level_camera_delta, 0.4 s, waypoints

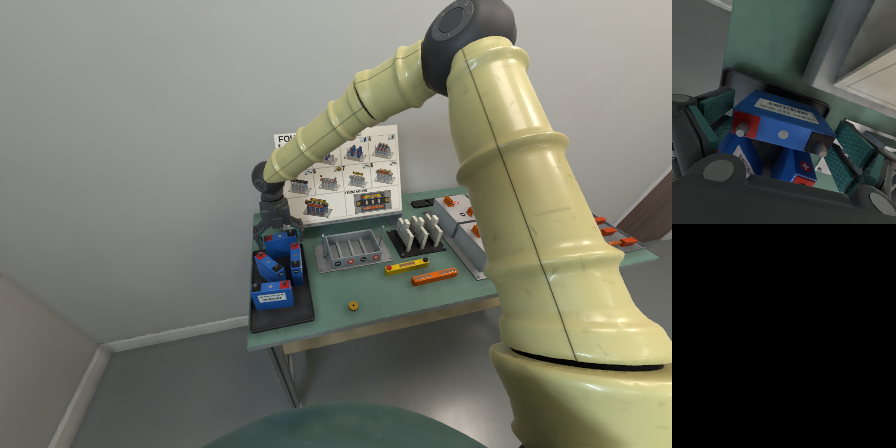R -179 557 569, -1 100 1, 96 1 28, 112. Base. Camera 627, 0 65 76, 100 0 0

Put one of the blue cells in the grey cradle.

R500498500500500500476 B500500499
